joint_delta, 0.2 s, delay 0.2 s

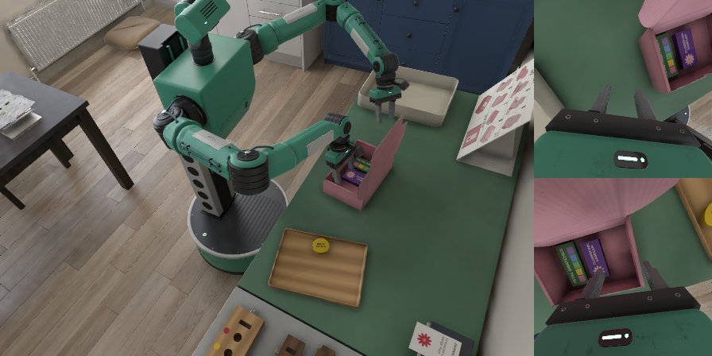R joints 104 21 -109 100 -92 75 -87, 598 -42 121, 20 -5 -98, -25 -97 0, 72. L joints 104 54 -112 98 103 -57 -1, 647 279 125, 21 -30 -93, -65 -75 10, 45. Torso joints 580. Base. Camera 839 -851 1135, -37 52 -77, 88 46 -11

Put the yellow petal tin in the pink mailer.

R532642467604490516584504 L500500500499501499499500 B500500500
